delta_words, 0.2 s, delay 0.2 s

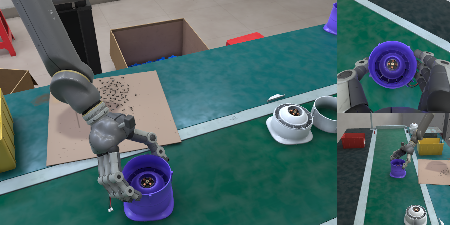R -61 645 477, 57 71 -41, -58 -1 -82, 113, tips 0 -72 176, 30 60 178, 0 65 178, -30 62 178. Camera 739, 0 68 74, 100 0 0

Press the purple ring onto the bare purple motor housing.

R left 4 up 19 away 3 tipleft 1 close 14t500545497i500475498m500473499r500477499
